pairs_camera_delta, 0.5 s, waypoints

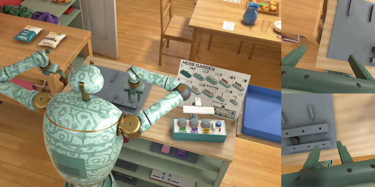R -38 32 1729, -1 70 71, 97 18 -16, 44. L -513 -117 1728, 12 33 93, 95 23 -21, 110. Base. Camera 1391, 2 -70 -72

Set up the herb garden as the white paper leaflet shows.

R: position x=-130 y=+24 z=+80 rotation rx=+0.4 ry=+2.8 rz=+3.1 | L: position x=+0 y=+0 z=+0 rotation rx=+0.0 ry=+0.1 rz=+0.0 | base forward=+0 left=+0 turn_left=+0.0
